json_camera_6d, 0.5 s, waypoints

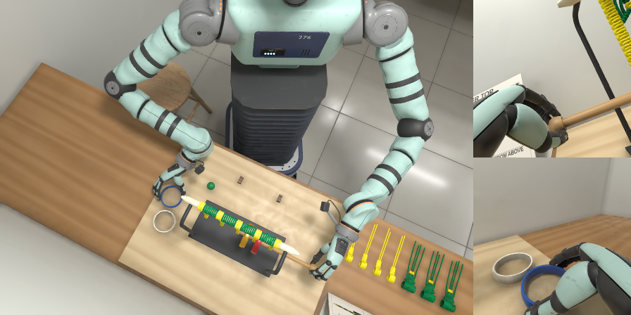R -209 123 1080, 0 90 43, -100 4 -8, 67, tips 13 0 106, 18 78 106, 4 80 105. L 209 298 911, -54 62 57, 13 -60 79, 17, tips 13 -25 104, 19 -55 105, 3 -55 105. Base. Camera 1895, 0 -30 -95
{"right": {"position": [-0.209, 0.123, 1.080], "rotation": [0.091, 0.433, -0.897, -0.996, 0.038, -0.082], "gripper": 0.067, "thumb": [0.013, 0.000, 0.106], "index": [0.018, 0.078, 0.106], "middle": [0.004, 0.080, 0.105]}, "left": {"position": [0.209, 0.298, 0.911], "rotation": [-0.832, -0.499, -0.241, 0.133, -0.602, 0.787], "gripper": 0.017, "thumb": [0.013, -0.025, 0.104], "index": [0.019, -0.055, 0.105], "middle": [0.003, -0.055, 0.105]}, "base": [0.000, 0.000, 0.000]}

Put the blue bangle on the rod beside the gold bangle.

{"right": {"position": [-0.188, 0.106, 1.045], "rotation": [-0.015, 0.375, -0.927, -0.996, 0.074, 0.046], "gripper": 0.051, "thumb": [0.013, 0.009, 0.106], "index": [0.017, 0.070, 0.106], "middle": [0.004, 0.077, 0.105]}, "left": {"position": [0.209, 0.297, 0.910], "rotation": [-0.832, -0.500, -0.241, 0.133, -0.602, 0.788], "gripper": 0.003, "thumb": [0.014, -0.042, 0.098], "index": [0.018, -0.043, 0.101], "middle": [0.004, -0.049, 0.102]}, "base": [0.000, 0.000, 0.000]}
